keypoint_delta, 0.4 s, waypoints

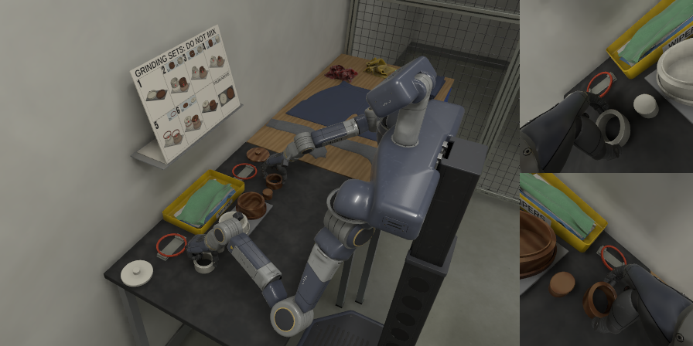R 67 1137 1378, 0 100 0, -86 0 50, 68, tips 15 5 124, 24 87 125, 6 88 125, -10 40 66, -21 39 60. L -180 1137 952, 0 100 0, 87 0 -49, 70, tips 15 -4 124, 24 -90 126, 6 -87 125, -10 -40 66, -22 -39 60. Base. Camera 1170, 0 63 78, 100 -1 0

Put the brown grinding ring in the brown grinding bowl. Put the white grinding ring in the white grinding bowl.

R500500498484501514516499494t503539493i499482499m500484497r500500497l501500497 L500500500496500503503499498t500502500i500506500m500500500r500500500l501500500
